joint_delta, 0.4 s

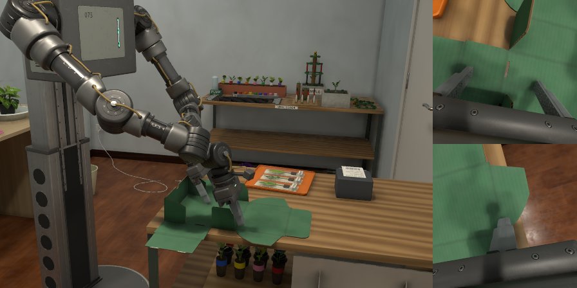R joints 48 0 -50 35 -33 -45 62, 680 -82 797, 38 7 -92, 19 -98 0, 0. L joints 28 18 -68 88 -20 -76 97, 491 103 778, 47 9 -88, 19 -98 0, 110. Torso joints 865. Base. Camera 1110 -1116 1350, -43 86 -28, 89 45 2

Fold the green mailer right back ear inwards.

R463551504655432426583501 L508503464480524522509501 B500500500
